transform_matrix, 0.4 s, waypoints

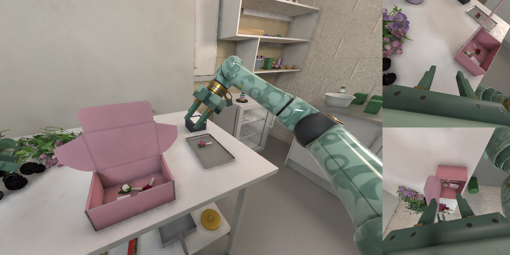R 578 -229 1156, 8 62 -78, -95 -19 -25, 47. L 633 284 1106, 31 -60 -74, -86 -51 6, 50. Base. Head -24 27. Camera 167 -38 1360, 81 -37 -45, -41 -91 0
right matrix: 0.307 -0.948 0.084 0.578 -0.760 -0.191 0.621 -0.229 -0.573 -0.255 -0.779 1.156; gripper: 0.047
left matrix: 0.408 -0.860 0.307 0.633 -0.616 -0.508 -0.602 0.284 0.673 0.056 -0.737 1.106; gripper: 0.050
base: 0.000 0.000 0.000
head: -0.427 0.467

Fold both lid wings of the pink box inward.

right matrix: -0.042 -0.996 0.081 0.630 -0.687 0.087 0.721 -0.227 -0.726 -0.026 -0.688 1.123
left matrix: 0.093 -0.992 0.084 0.637 -0.674 -0.125 -0.728 0.226 0.733 0.011 -0.681 1.114; gripper: 0.043
